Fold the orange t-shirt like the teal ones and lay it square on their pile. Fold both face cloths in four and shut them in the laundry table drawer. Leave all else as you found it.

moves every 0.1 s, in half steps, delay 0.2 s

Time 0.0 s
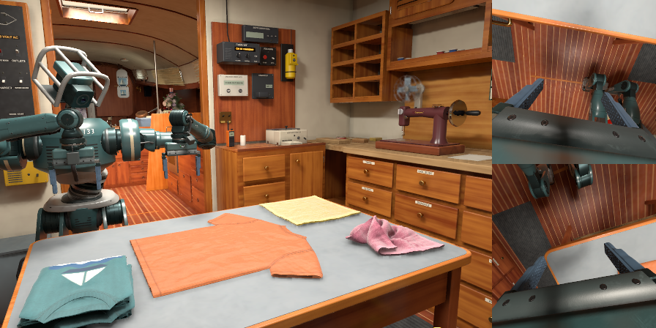C508 R370557507500600501593500538110e297513494 L440559568500600499407500463110e455530637

hold
B501501500
B502504500
B505508501
B507512501
B510516502
B512521502
B514524502
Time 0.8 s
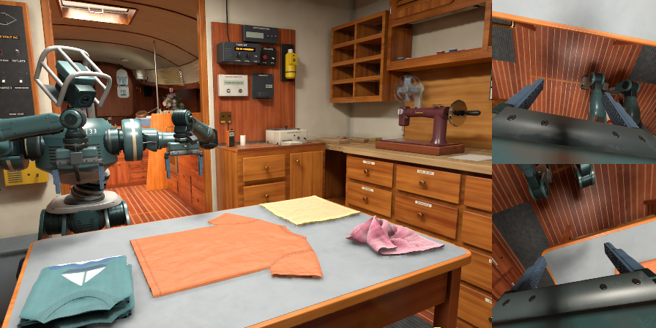C508 R373557506500600501592500538110e301513493 L443559567500600499407500462110e458530636

B515527502
B517530503
B519533503
B521535504
B522537504
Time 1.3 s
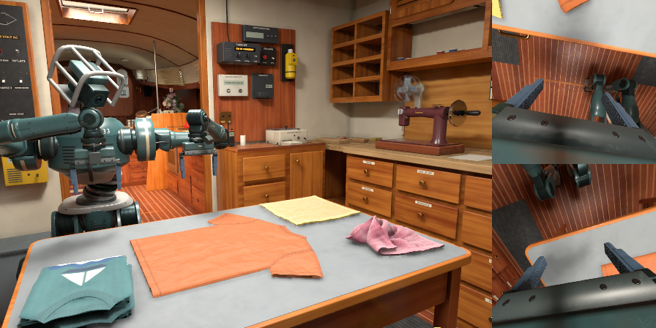C508 R388556505500600501592500539110e316513491 L458559567500600499408500462110e472530635

B522538504
B522539503
B523539503
B523540504
B523540504
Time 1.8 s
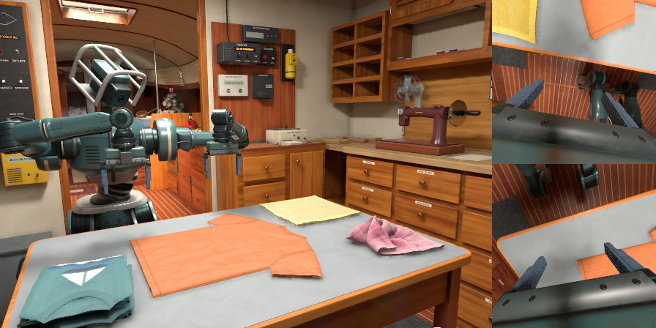C508 R412557503500600501592500540110e340513488 L481559565500600499408500460110e494530634

B523539504
B522538504
B521537503
B520535503
B519532503
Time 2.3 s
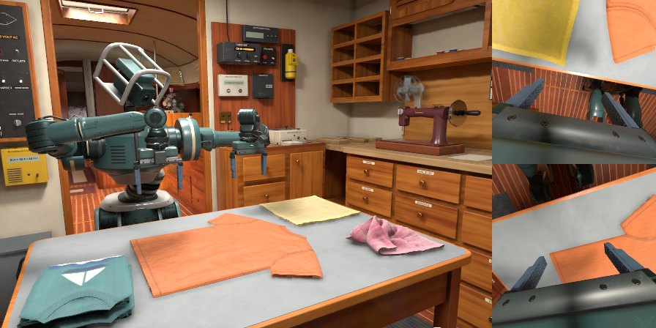C508 R437557501500600501591500541110e365513485 L505559564500600499409500459110e517530634

B517529503
B516526502
B514523502
B512520502
B509516502
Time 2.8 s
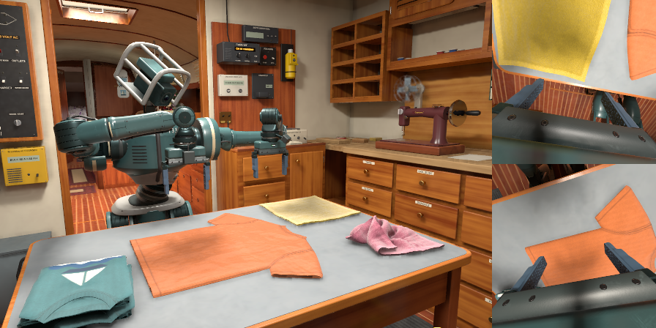C508 R457557500500600501591500542110e385513483 L524559564500600499409499458110e536530633

B506512501
B504508501
hold
hold
hold
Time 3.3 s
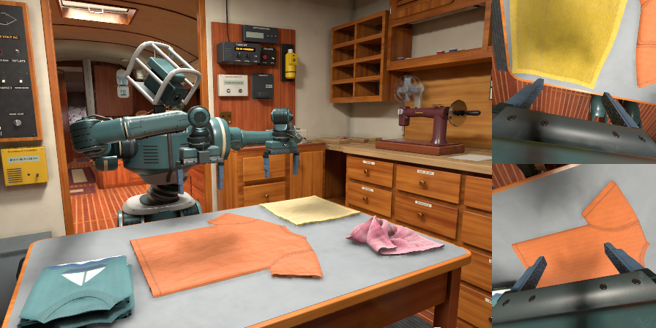C508 R466557499500600501590500543110e395513482 L533559564500600499409499458110e545530633

hold
hold
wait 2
L498502499499502502500
L495506496499504504500
L494508494496504505500
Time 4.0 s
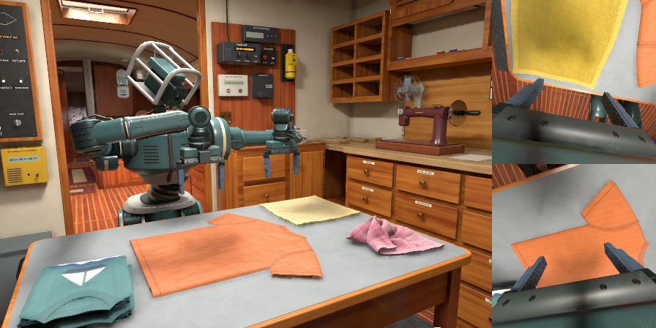C508 R466557499500600501590500543110e395513482 L533559564500600499409500458110e545530633

L492510493496506505500e500518500
L488512492496508507500e500522494
L485514488495510509500e500522494
L484514484493512508500e501524492
L479518482492516510500e501524492
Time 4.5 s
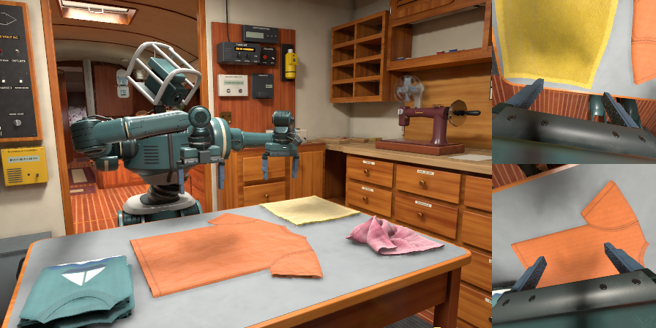C508 R467556499500600501590500543110e395513482 L531561562494600496407494463110e545533633

L474516478492518510500e503526486
L471516475492520510500e503528478
L466516469490522511500e503530478
L463514466490526511500e505528472
L455512464488528511500e505528466
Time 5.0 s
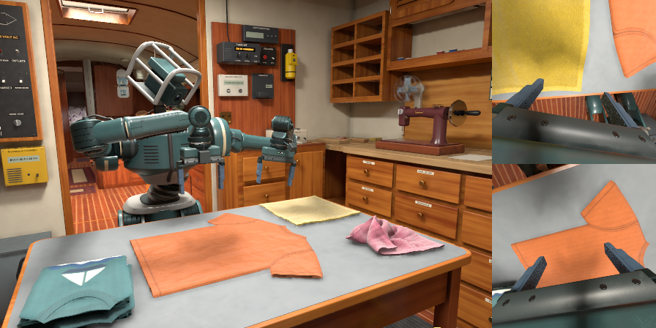C508 R466556499500600501590500543110e395513482 L524566556485598491403483480110e545539630

L452510460489530509500e507526462
L449508459489532509500e507518456
L446506460489534507500e508512452
L443504462490538505500e508510446
L441500463489540502500e508502441
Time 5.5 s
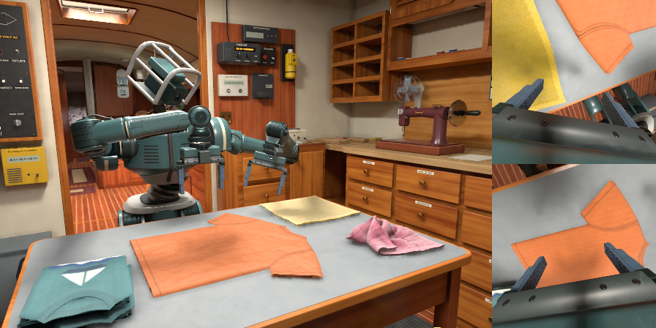C508 R466556499500600501590500543110e395513482 L512568546474596488404475509110e547546620

L442498465489540501500e508490441
L443500470490540499500e507486443
L446500473492538497500e505482442
L448500478493538496500e503474442
L453500482494538492500e501466441
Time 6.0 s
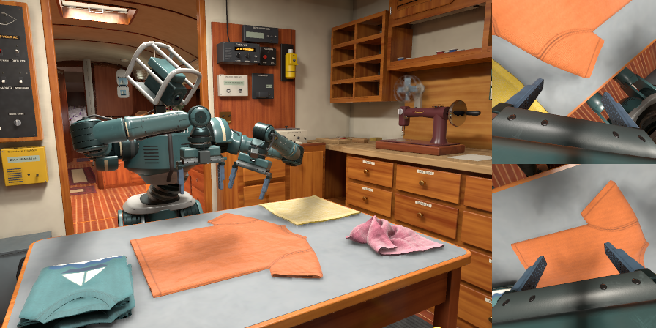C508 R466557499500600501590500543110e395513482 L497568537470595490413478545110e549546605

L458500486495536490500e500462445
L465502490496534488500e498458451
L472504495496532486500e499456460
L478504497498530487500e495452460
L484504497499526485500e495452465
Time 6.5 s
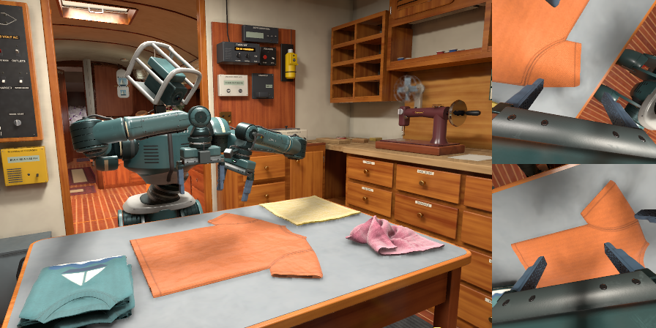C508 R466557499500600501590500543110e395513482 L486569533477597495431488571110e549537590

Re500502500 L491504497499524485500e493454470
L496506501501520485500e492458474
L500504500502518488500e492458480
L502504501502514488500e494462485
L504504501499512489500e493470489
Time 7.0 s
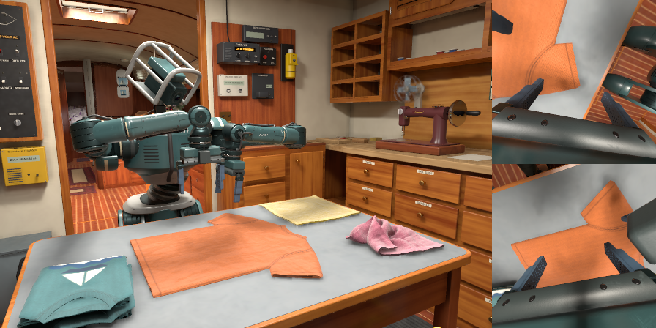C508 R467556499500600501590500543110e395513482 L483570532490600499447496585110e547525581

L504502501499510491500e494476492
L504502501500508494500e494478494
L503500499502504494500
L502500501501502496500
hold
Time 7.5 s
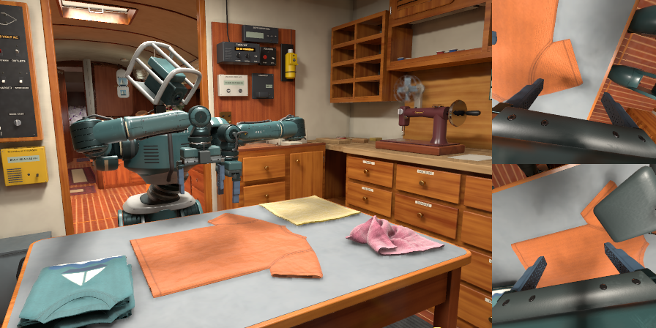C508 R467557499500600501590500543110e395513482 L484571532499600500456500590110e546517579

hold
hold
R479504488500514500494 L500504500500500500495
R458508479500528500488 L500508500500500500489
R450510474500536500500 L498510499
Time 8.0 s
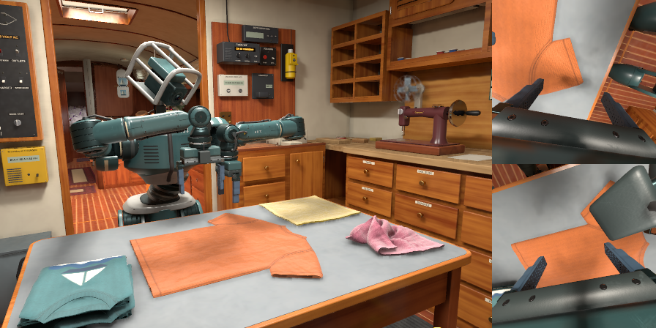C508 R466557499500600501591500542110e395513482 L484571532500600500456500590109e546516578

R452510475500536500493 L498510499500500500495
R453512476500534500500 L500510500
R455514478500534500494 L500510500500500500495
R457514479500534500500 L500510500
R458514479500534500494 L500508500500500500495
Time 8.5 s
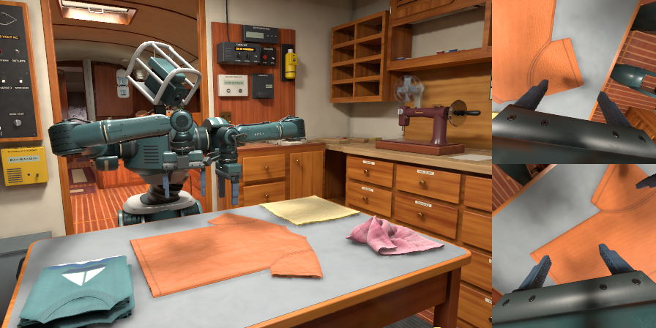C508 R454559493500600500599500513087e382515479 L484573532500600500456500590090e546518578

R460516480499534502500 L498508499
R464516481499536502494 L498510499500500500494
R466516482500536500500 L500510500
R468516483500534500494 L500510500500500500495
R469518485500534500500 L498510499
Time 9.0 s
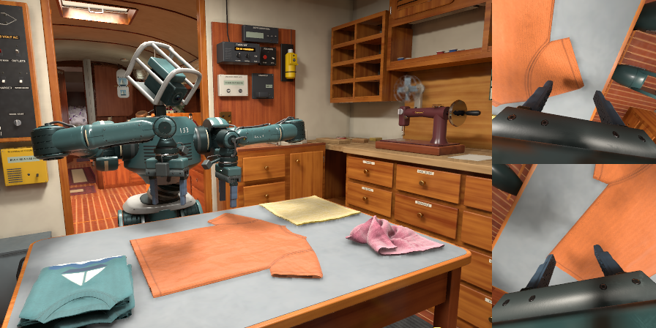C508 R443563488500600500598500481073e371517477 L484576532500600500456500590078e546519577

R471518486500534500493 L498510499500500500495
R473520486500534500500e470500502 L500508500
R475520487500534500494 L500508500500500500495
R477518488500534500500 L500508500
R479520488500534500494 L500510500500500500494
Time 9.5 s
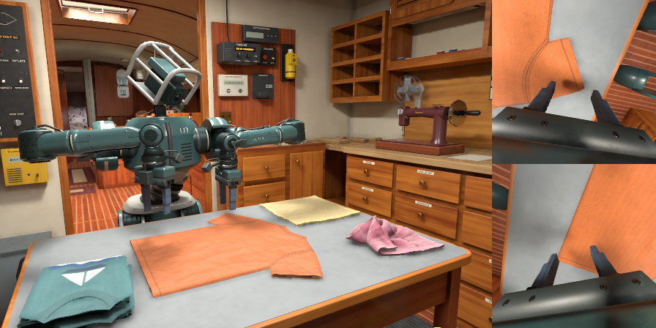C508 R436568484500600500587500451056e362519477 L484578532500600500456500590064e546520577

R482520492500534500500 L500510500
R484522492500534500494 L500510500500500500495
R487522494500534500500 L498508499
R489522494500534500497 L498510499500500500495
R491522495500528500500 L500510500
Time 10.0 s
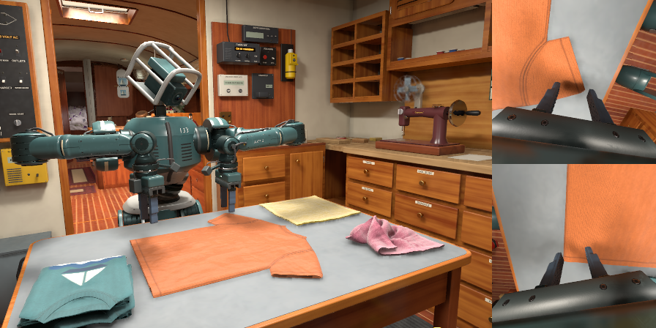C508 R431574481500600500568500427042e357521478 L484581532500600500456500590052e546521577

R491524495500520500500 L500510500500500500494e497496497
R492526497500516500500 L500508500
R492528497500514500495 L500508500500500500495
R494528498500514500500 L500510500
R496528499500514500500 L498510499
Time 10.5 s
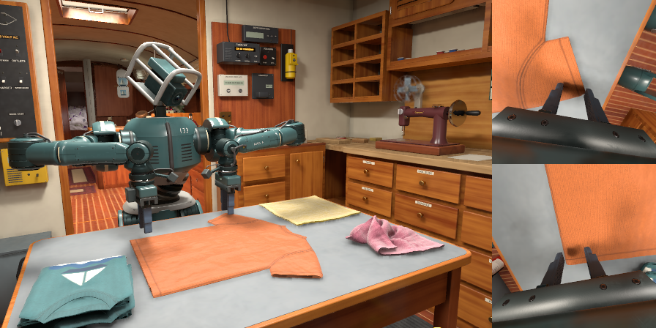C508 R428580480500600500551500414035e354524478 L484583532500600500456500590037e545521576

R498518499500510500500
hold
hold
hold
R501504498 L502504501
R503508499 L502508501
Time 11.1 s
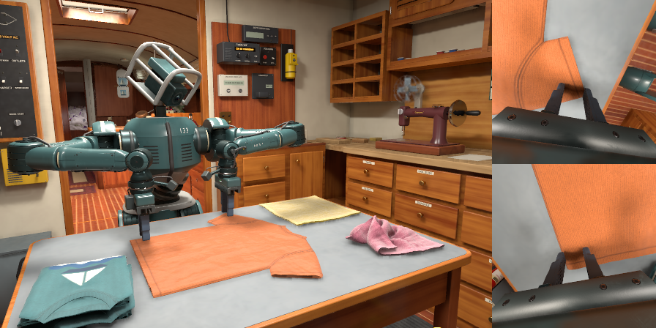C508 R428585480500600500544500410034e353526478 L483584532500600500456500590036e545522576

R503510499 L502510501
R501510498 L501508498
R501510498 L501508498
R501510498 L500508500
R501510498 L502510501
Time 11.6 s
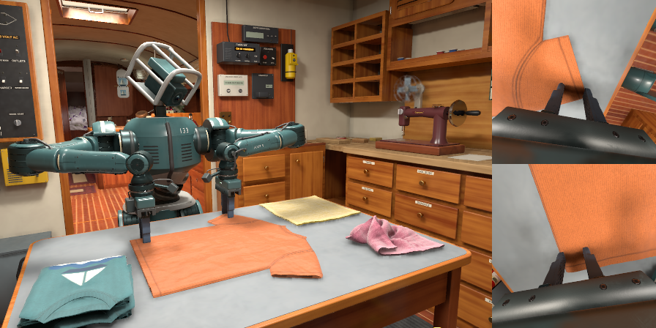C508 R428587479500600500544500410034e354527478 L484586532500600500456500590036e545523576

R501512498 L502512501
L502514501
hold
hold
R501508498 L502510501
R501506498500500500494 L502506501502500501494
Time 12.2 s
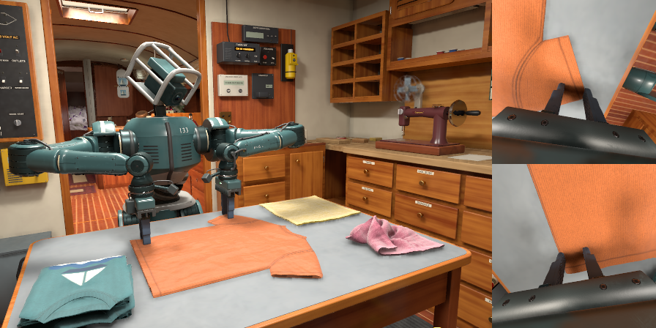C508 R428587479500600500544500410034e354528478 L484586532500600499456501590036e545523576

hold
L500506500
hold
hold
hold
R497506501502500501496 L500506500502500501496
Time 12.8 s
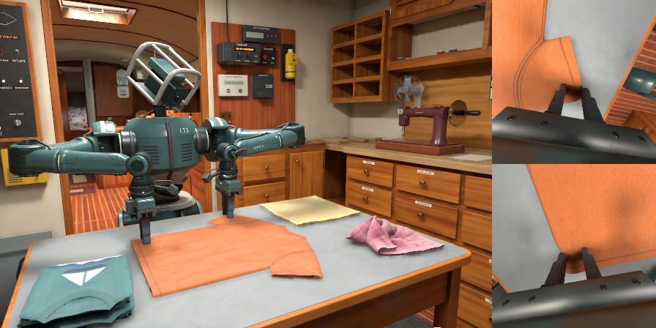C508 R428587479501600499544499410028e354528478 L484586531500600499456501590030e546524576

hold
L499506502
hold
R500506500501500503495 L499506502502500501495
hold
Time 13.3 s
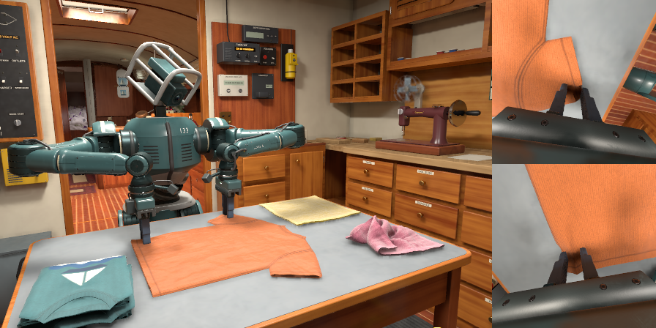C508 R428587479501600500544499410024e353528478 L484586531500600499456501590026e545523576

hold
hold
R497506501500500500495 L499506502502500501495
hold
hold
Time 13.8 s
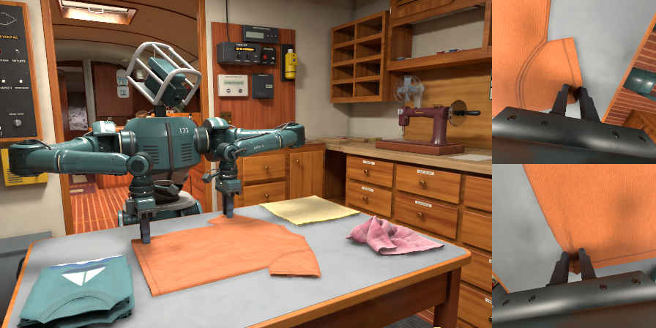C508 R428587479500600500544500410015e354528478 L484586531500600499456501590018e545523576

hold
R499506502502500501495 L499506502502500501495
hold
hold
R497506501502500501495 L499506502500500500496
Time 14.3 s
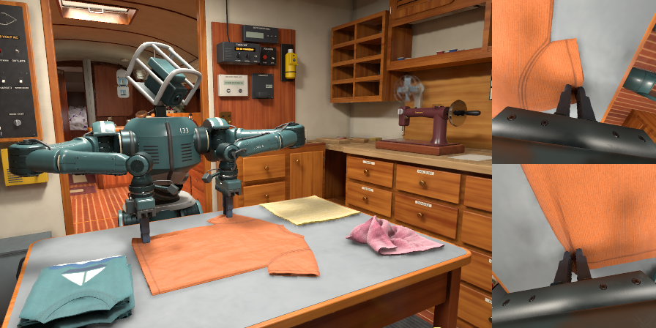C508 R428587479501600500543499410010e354528478 L484586531500600500456500590012e545523576

R497506501502500501495
hold
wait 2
R500506500499500502490
hold
hold
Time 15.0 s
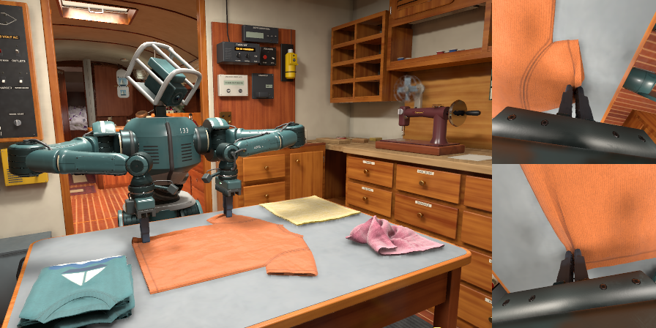C508 R428587479501600500543500410004e353528478 L484586531500600499456501590007e545523576

hold
L501506503502500501495
hold
hold
L500506500
hold
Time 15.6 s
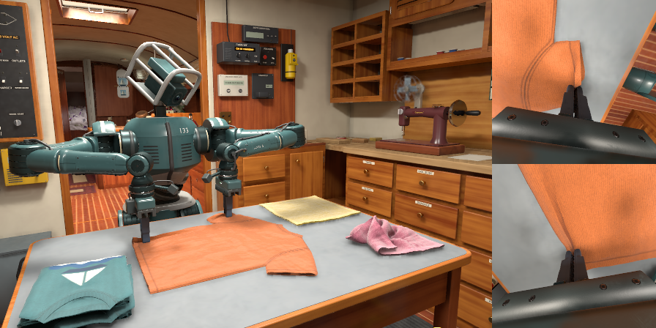C508 R428587479500600499544499410003e354528478 L484586532500600499456501590004e545524576

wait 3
R497500503 L499498504
R496494505 L498492506
R496492507 L497488508
R496490507 L496486507
R495492509 L496488507
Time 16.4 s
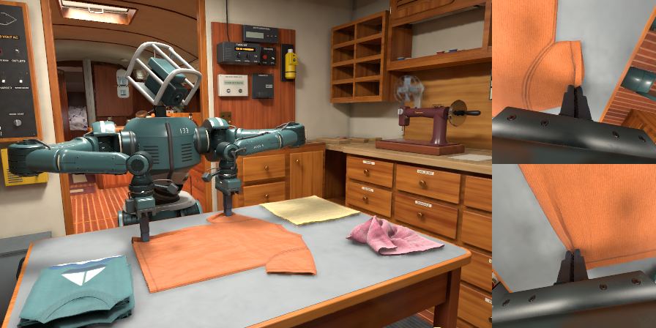C508 R428586480500600500544500410003e354527478 L484585532500600500456500590004e546523576

R495496509 L495492509
R496498511 L494492513
R494498513e497494501 L494492513
R493496514e491492501 L493494514
R492498516e493494502 L492494516
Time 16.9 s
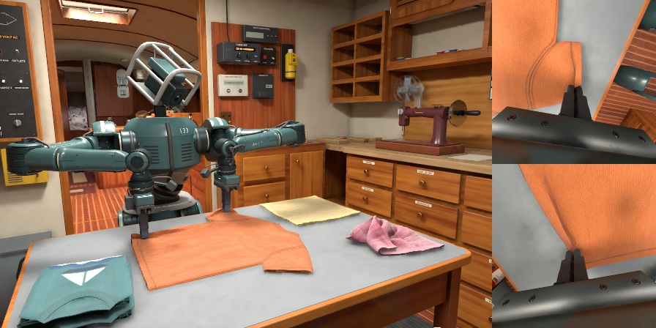C508 R427585482500600500544500410003e352527478 L482583535500600500456500590003e546522577

R492500518 L492496518
R490498518 L492496518
R489496520 L491496520
R490498522 L488496521
R490500524 L488498523
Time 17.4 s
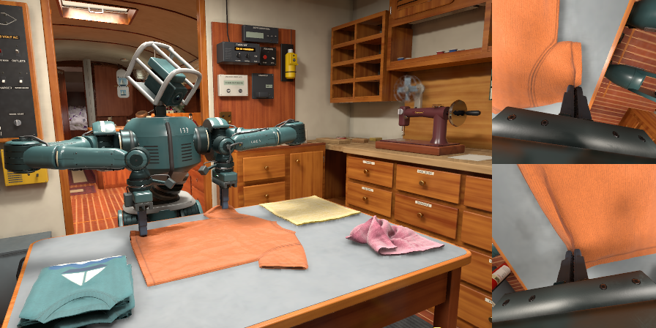C508 R424584487500600500543500410003e351526479 L480581539500600500456500590003e546521577

R488500521 L488498521
R493500514 L493500514
hold
hold
hold
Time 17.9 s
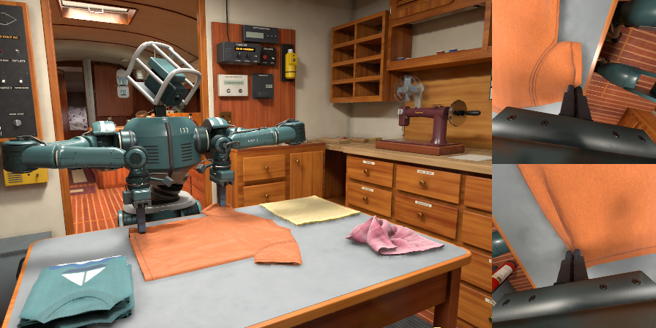C508 R422584491500600500543500410003e349526479 L478581544500600500456500590003e546521578

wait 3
R500500500504500501500 L500496500502500501500
R500498500506500502500 L501490498504500501500
R500496500508500503500 L501484496506500502500
R501494498507500504500 L502480494505500504500
R501492498509500505500 L503474491505500504500
